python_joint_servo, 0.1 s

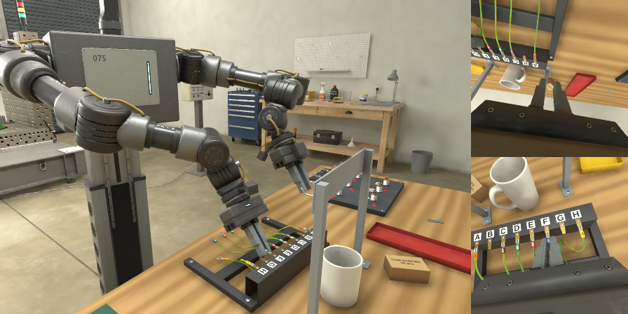R joints 71 -14 -100 56 -49 -46 -42, 627 127 60, 64 10 -77, 16 -99 0, 5. L joints 72 50 -79 113 -74 -44 150, 577 321 155, 57 6 -82, -10 99 0, 16. Torso joints 842. Camera 1073 -287 457, -77 58 -27, 60 80 0
right.servo_j([1.232, -0.251, -1.749, 0.980, -0.857, -0.807, -0.731])
right.gripper.move(0.005)
left.servo_j([1.251, 0.864, -1.384, 1.977, -1.298, -0.770, 2.620])
left.gripper.move(0.016)
torso.move(0.842)

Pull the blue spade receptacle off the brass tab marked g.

right.servo_j([1.229, -0.241, -1.743, 1.018, -0.877, -0.831, -0.708])
right.gripper.move(0.000)
left.servo_j([1.253, 0.864, -1.385, 1.984, -1.306, -0.772, 2.629])
